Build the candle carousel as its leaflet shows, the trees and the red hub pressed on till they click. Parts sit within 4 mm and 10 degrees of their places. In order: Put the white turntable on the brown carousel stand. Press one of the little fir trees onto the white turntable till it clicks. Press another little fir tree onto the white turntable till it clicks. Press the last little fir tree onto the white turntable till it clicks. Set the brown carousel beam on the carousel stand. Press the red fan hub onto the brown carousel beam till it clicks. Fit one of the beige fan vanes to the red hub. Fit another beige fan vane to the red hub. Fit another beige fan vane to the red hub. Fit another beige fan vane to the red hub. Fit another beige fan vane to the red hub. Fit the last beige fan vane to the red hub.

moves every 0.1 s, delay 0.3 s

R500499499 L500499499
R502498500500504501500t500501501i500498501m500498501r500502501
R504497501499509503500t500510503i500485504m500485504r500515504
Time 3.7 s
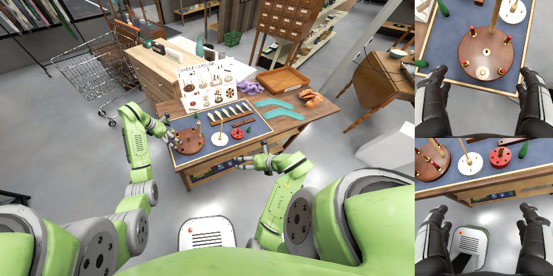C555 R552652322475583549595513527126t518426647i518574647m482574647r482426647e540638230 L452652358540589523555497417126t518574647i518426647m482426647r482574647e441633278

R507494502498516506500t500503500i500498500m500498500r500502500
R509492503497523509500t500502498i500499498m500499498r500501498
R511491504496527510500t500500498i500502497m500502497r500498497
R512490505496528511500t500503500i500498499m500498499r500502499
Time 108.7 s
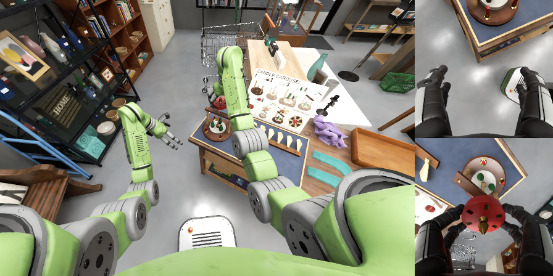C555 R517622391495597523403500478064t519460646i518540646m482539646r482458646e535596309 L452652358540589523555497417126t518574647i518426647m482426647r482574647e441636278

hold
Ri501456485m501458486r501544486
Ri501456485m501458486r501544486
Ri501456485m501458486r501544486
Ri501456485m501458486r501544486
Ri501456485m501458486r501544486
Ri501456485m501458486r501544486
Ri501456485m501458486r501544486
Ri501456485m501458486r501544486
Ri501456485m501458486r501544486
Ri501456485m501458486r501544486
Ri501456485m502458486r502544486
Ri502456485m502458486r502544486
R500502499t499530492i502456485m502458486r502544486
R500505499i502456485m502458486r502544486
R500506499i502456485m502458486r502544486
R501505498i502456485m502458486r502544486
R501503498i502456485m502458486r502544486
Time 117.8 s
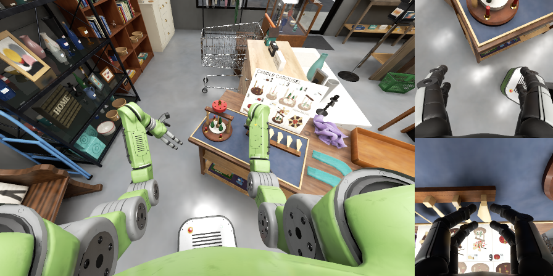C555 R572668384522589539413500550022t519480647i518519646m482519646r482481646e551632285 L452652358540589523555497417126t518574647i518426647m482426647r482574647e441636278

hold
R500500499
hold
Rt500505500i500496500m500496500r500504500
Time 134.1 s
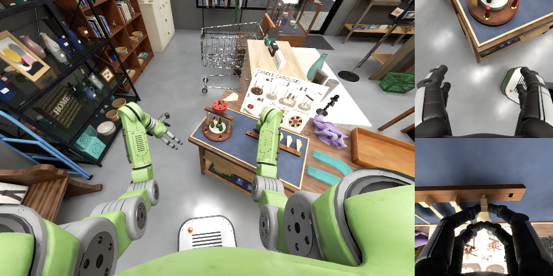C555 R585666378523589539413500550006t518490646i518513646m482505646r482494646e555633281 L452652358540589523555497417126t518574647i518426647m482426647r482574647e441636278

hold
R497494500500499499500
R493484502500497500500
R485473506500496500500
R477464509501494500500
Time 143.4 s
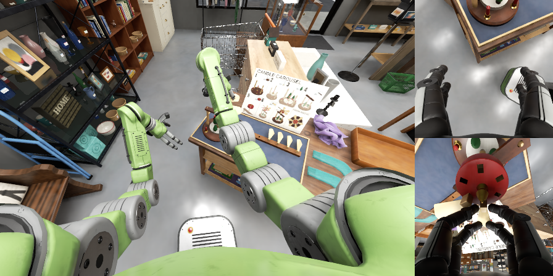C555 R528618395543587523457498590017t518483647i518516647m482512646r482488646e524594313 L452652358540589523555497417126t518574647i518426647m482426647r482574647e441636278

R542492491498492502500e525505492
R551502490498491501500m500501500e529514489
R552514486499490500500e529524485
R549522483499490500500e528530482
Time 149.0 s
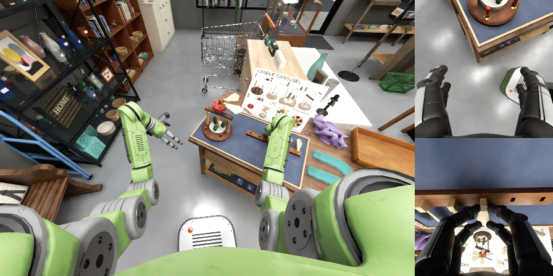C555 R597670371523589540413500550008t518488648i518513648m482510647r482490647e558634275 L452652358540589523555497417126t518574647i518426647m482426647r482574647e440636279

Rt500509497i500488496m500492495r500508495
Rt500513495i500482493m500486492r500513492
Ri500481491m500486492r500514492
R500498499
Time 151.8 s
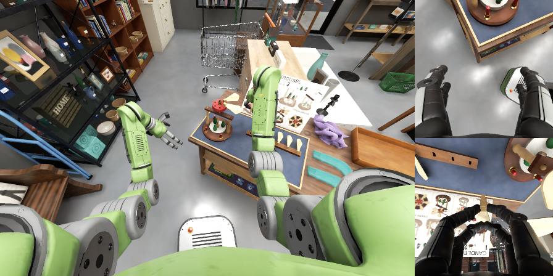C555 R557622392512588546403499526006t518489647i518511647m482506645r482495645e549611300 L452652358540589523555497417126t518574647i518426647m482426647r482574647e441636279

R454475511501493501500
R453479511501493501500
R454485510501493501500e480482511
R460496507501493500500e483490506
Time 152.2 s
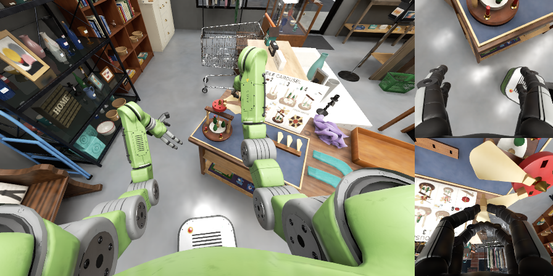C555 R538610398507587548401499516006t518489647i518511647m482506645r482495645e541602306 L452652358540589523555497417126t518574647i518426647m482426647r482574647e441636279

R468506503501494500500e487499501
R479512500501496501500
R489513499501497501500
R497511499
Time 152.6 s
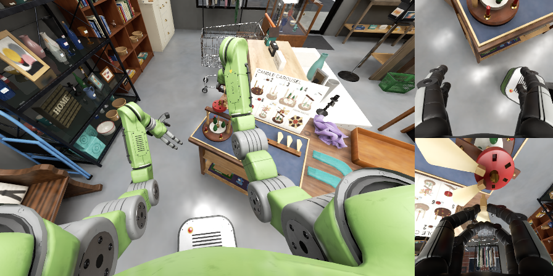C555 R521609402503587549400499507006t518489647i518511647m482506645r482495645e534598309 L452652358540589523555497417126t518574647i518426647m482426647r482574647e441636278

R500508499
R501504499501500500500
R501502499
hold
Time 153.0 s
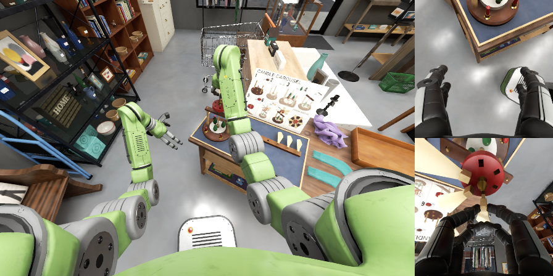C555 R518613402501587549400499504006t518489647i518511647m482506645r482495645e533601308 L452652358540589523555497417126t518574647i518426647m482426647r482574647e441636278

hold
hold
hold
hold
hold
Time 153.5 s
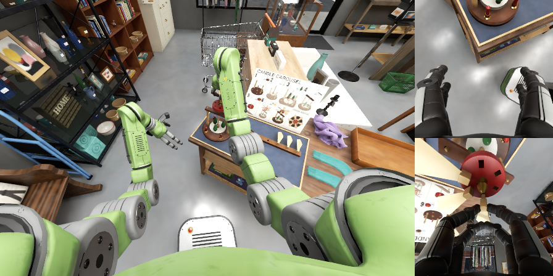C555 R518614402501587550400499504006t518489647i518511647m482506645r482495645e533602307 L452652358540589523555497417126t518574647i518426647m482426647r482574647e441636278

hold
R500499498
hold
hold
R501499498
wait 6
R500500500
R500501500
R501502500499499500500
R501503500
R501505500
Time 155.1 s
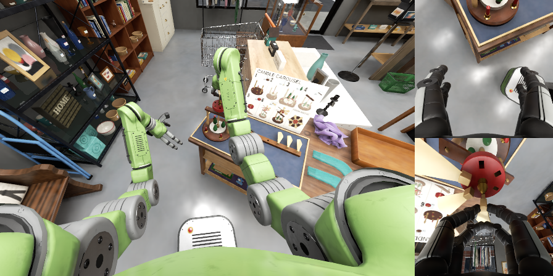C555 R518614402501587550400499504006t518489647i518511647m482506645r482495645e533602307 L452652358540589523555497417126t518574647i518426647m482426647r482574647e441636278

R501505499
hold
R500500498
hold
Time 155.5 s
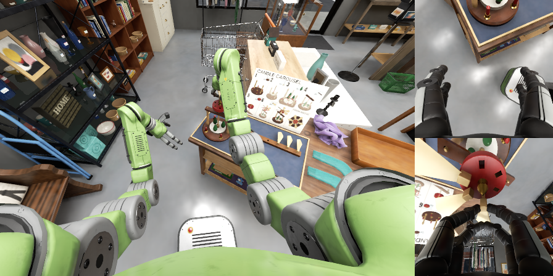C555 R518616403501587549400499504006t518489647i518511647m482506645r482495645e533602307 L452652358540589523555497417126t518574647i518426647m482426647r482574647e441636278

hold
hold
hold
hold
R501499499
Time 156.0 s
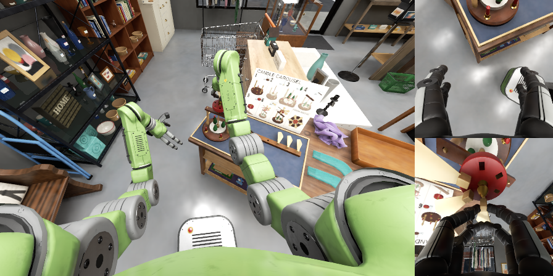C555 R518617402501587549400499504006t518489647i518511647m482506645r482495645e533603307 L452652358540589523555497417126t518574647i518426647m482426647r482574647e441636278

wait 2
R501502499
R501505499
R501506499
R501504499501501500500
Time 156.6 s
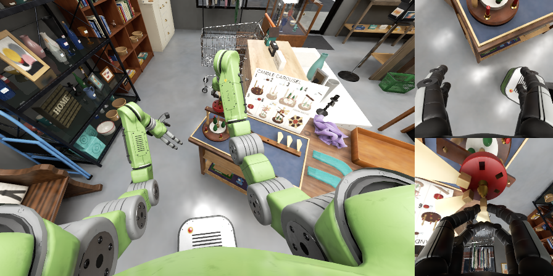C555 R518617403501587549400499504006t518489647i518511647m482506645r482495645e533603307 L452652358540589523555497417126t518574647i518426647m482426647r482574647e441636278

R502502498501504500500
R503500498500507500500
R504500498500511500500
R505500498500515499500
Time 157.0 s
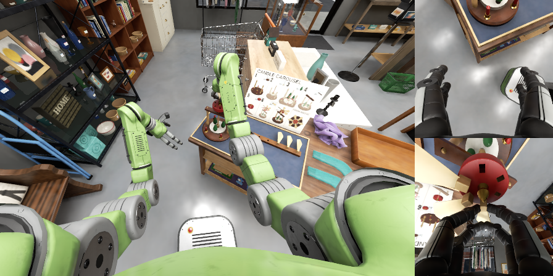C555 R518619403501587550400499505006t518489647i518511647m482506645r482495645e533604307 L452652358540589523555497417126t518574647i518426647m482426647r482574647e441636278

R505500498500517499500
R506500497500517500500
R506500496500517500500
R506500496500518500500
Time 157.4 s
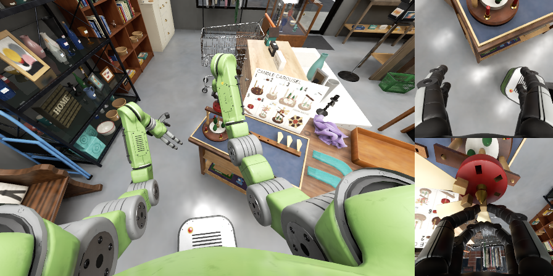C555 R520619402511587549403499523006t518489647i518511647m482506645r482495645e531603307 L452652358540589523555497417126t518574647i518426647m482426647r482574647e441636278

R506500496500518500500
R506500496500518500500
R506500496500518500500
R505500495500518500500
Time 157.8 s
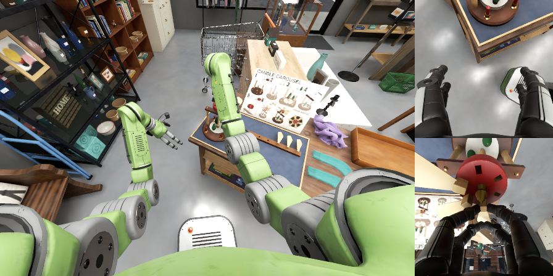C555 R523619401523587544412499547006t518489647i518511647m482506645r482495645e528601309 L452652358540589523555497417126t518574647i518426647m482426647r482574647e441636278

R505500494500517500500
R505500494500517500500
R505500494500517499500
R504500494500517499500
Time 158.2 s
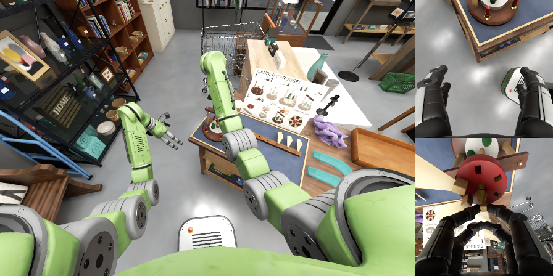C555 R525619399533587537427499569006t518489647i518511647m482506645r482495645e526598310 L452652358540589523555497417126t518574647i518426647m482426647r482574647e441636278

R503500495500515500500
R503500495500512500500
R502500496500509500500
R501500497500506500500
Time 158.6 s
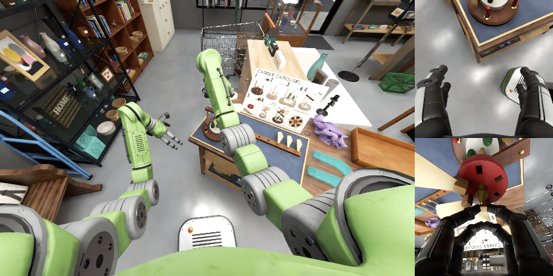C555 R527619397542587527447499585006t518489647i518511647m482506645r482495645e524594313 L452652358540589523555497417126t518574647i518426647m482426647r482574647e441636278

hold
R501500498
hold
hold
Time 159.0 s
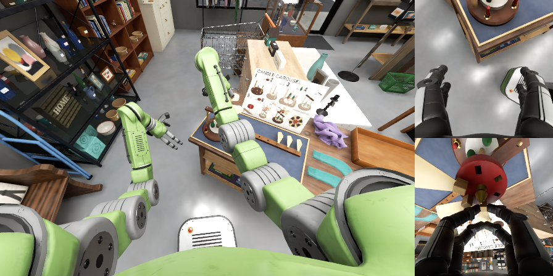C555 R528619396545587522457499590006t518489647i518511647m482506645r482495645e524592314 L452652358540589523555497417126t518574647i518426647m482426647r482574647e441636278

Rt501510496i499487495m500490496r500510496
Rt500503499i500495499m500496499r500504499
Rt500499500i500501500m500501500r500499500
Rt500499500i500501500
Rt500498499i500501499m500502499r500498499
Rt500498500i500502500m500502500r500498500
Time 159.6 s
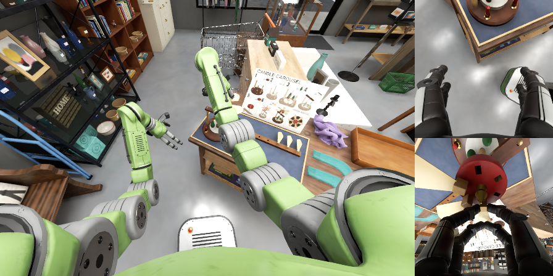C555 R528619396545587522457499590008t518488647i518512647m482506646r482494646e524592314 L452652358540589523555497417126t518574647i518426647m482426647r482574647e441636278

Rt500496500i500504500m500503500r500497500
Ri500503500
Ri500501500
hold
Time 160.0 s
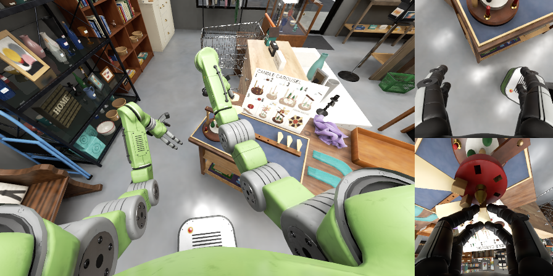C555 R528620396545587522457499590012t518486647i518514647m482509645r482492645e524592314 L452652358540589523555497417126t518574647i518426647m482426647r482574647e441636278

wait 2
R501490497t500497500i500504500m500507501r500493501
R502482495500499501500m500508501r500492501
R513480491499497501500t501498500m500507501r500493501
R527483488499495502500
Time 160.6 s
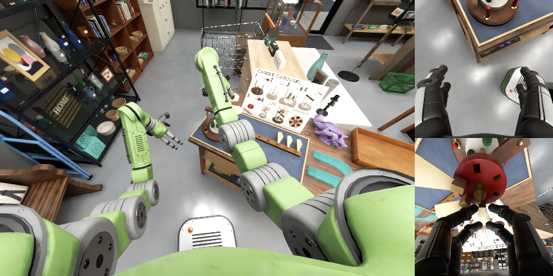C555 R528619396545587522457499590017t518483647i518516647m482511646r482489645e524592314 L452652358540589523555497417126t518574647i518426647m482426647r482574647e441636278

R542490486499493502500m500502500r500498500
R551500485498492501500
R553510483498491501500
R551517481499491501500
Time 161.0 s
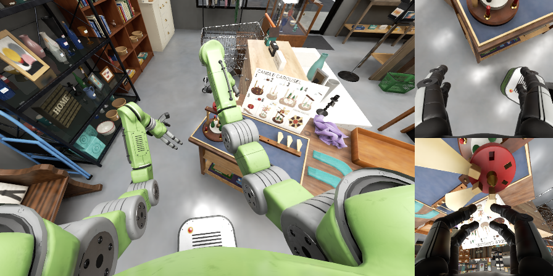C555 R535612393541588524452498588023t518480647i518520647m482518647r482482647e531592310 L452652358540589523555497417126t518574647i518426647m482426647r482574647e441636278

R548522479499492501500e527526479
R546524479498492501500e525523477
R544526478498492501500
R543527478498492501500
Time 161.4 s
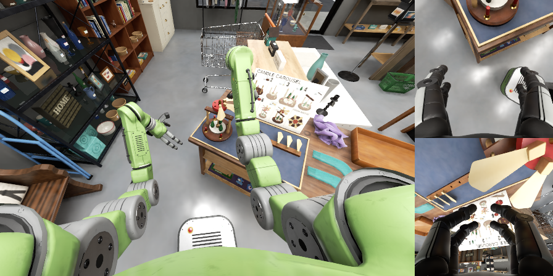C555 R556617385536589528440499580023t519480647i518520647m482519647r482481646e542604301 L452652358540589523555497417126t518574647i518426647m482426647r482574647e440636278

R543529479499492500500
R542531480499492500500
R540533480500492500500
R539534480500491499500
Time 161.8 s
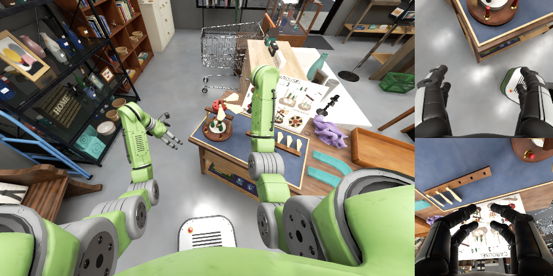C555 R575628377531590530431499572023t519480647i518520647m482519647r482481646e552614291 L452652358540589523555497417126t518574647i518426647m482426647r482574647e441636279

R537535480500490499500
R535536482501490499500
R532534484501491499500
R528532486501492499500
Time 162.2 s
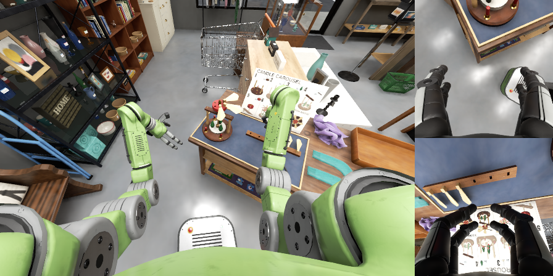C555 R592643369527590534422500562023t519480647i518520647m482519647r482481646e558624280 L452652358540589523555497417126t518574647i518426647m482426647r482574647e440636279

R521525490501494499500
R514520493501497499500
R507513497501499499500
R503508499
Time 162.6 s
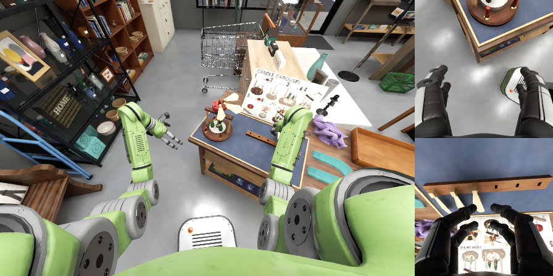C555 R605658363523590538414500551023t519480647i518520647m482519647r482481646e560630273 L452652358540589523555497417126t518574647i518426647m482426647r482574647e440636279

R500504500
hold
R500500499
hold
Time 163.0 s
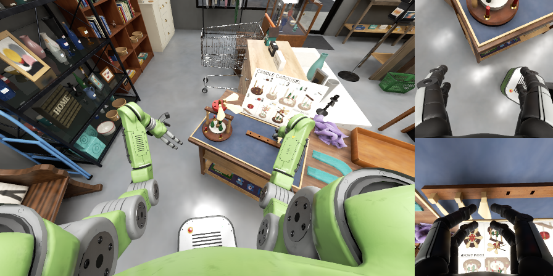C555 R608663362522589539413500550023t519480647i518520647m482519647r482481646e561632272 L452652358540589523555497417126t518574647i518426647m482426647r482574647e440636279

hold
hold
hold
hold
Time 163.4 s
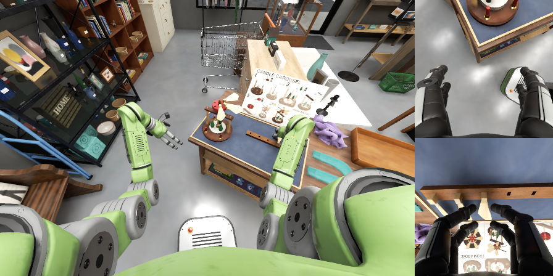C555 R608663362523589539413500550023t519480647i518520647m482519647r482481646e561632272 L452652358540589523555497417126t518574647i518426647m482426647r482574647e440636279

hold
hold
hold
R499499499
hold
hold
R499500499
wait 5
R500505501
R501511503
R502513503500499500500
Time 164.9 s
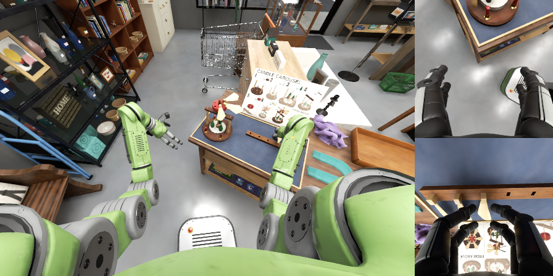C555 R608664362523589539413500550023t519480647i518520647m482519647r482481646e560632272 L452652358540589523555497417126t518574647i518426647m482426647r482574647e440636279

R502511502
R501508501
R500504500
hold
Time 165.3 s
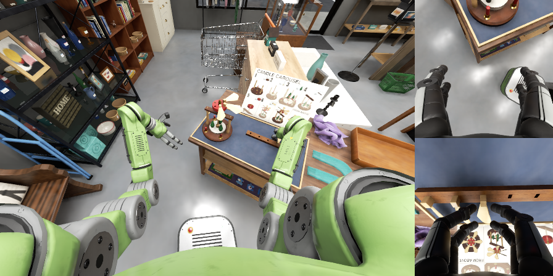C555 R608668364522589539413500549023t519480647i518520647m482519647r482481646e561633272 L452652358540589523555497417126t518574647i518426647m482426647r482574647e440636279

R499500499
Rt500503500i500496500m500497500r500503500
Rt500505500i500494500m500495500r500505500
R500499499t500505500i500494500
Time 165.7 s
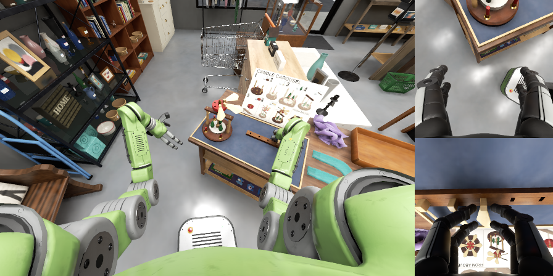C555 R609670364522589539413500549023t519480647i518520647m482519647r482481646e561633272 L452652358540589523555497417126t518574647i518426647m482426647r482574647e440636279

Rt500505500i500494499m500495500r500505500
Rt500505500i500494499m500495500r500505500
Rt500505500i500494500m500495500r500505500
Rt500500499i500499500m500495500r500505500
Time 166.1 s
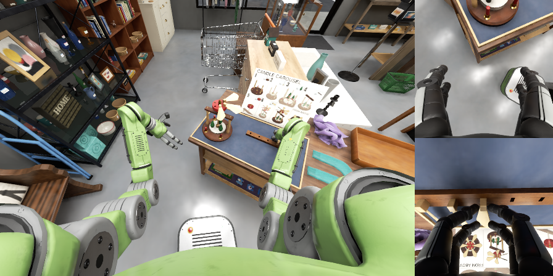C555 R609670364522589539413500549011t519486647i518514647m482514647r482486647e561633272 L452652358540589523555497417126t518574647i518426647m482426647r482574647e440636279

Rt500500499i500500499m500495500r500505500
Rm500495500r500505500
Rt500503499i500494498m500498499r500502499
Rt500507498i500488496m500492496r500508496
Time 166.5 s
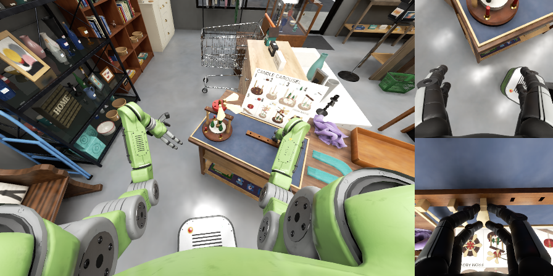C555 R609670364522589539413500549010t519487647i518513648m482509647r482491647e561633272 L452652358540589523555497417126t518574647i518426647m482426647r482574647e440636279

Rt500511495i500482493m500487492r500513492
Rt500513494i500482492m500485492r500514492
R500498499r500514493
R500497499t500512495
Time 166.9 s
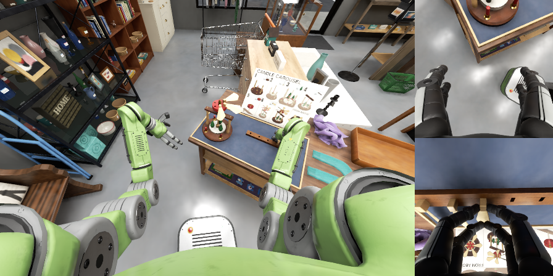C555 R609670364522589539413500549007t519488647i518511646m482506646r482494646e561633272 L452652358540589523555497417126t518574647i518426647m482426647r482574647e440636279

R500493499
R500491499
R499490499
R499490499
